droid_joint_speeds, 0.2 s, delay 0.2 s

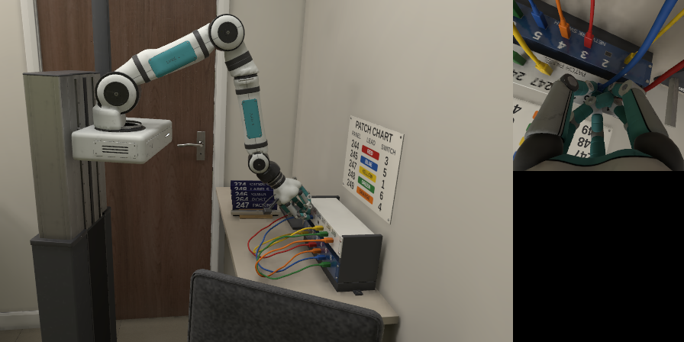R joints -13 53 115 10 -33 -65, 651 118 150, 70 7 -71, 24 91 33, 3, tips 0 -16 144, 13 5 142, 3 10 141, -1 -3 134, 15 1 123. Torso joints 868. Base. Camera 500 -1167 651, -2 96 -27, 100 4 5

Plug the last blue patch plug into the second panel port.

[0.01, 0.01, -0.06, 0.00, 0.05, -0.01, 0.94, 0.000, 0.000, 0.000, 0.000, 0.000, 0.000, 0.000, 0.000, 0.000, 0.000, 0.000, 0.000, 0.000, 0.000, 0.000, 0.000, 0.000, 0.000, 0.00]
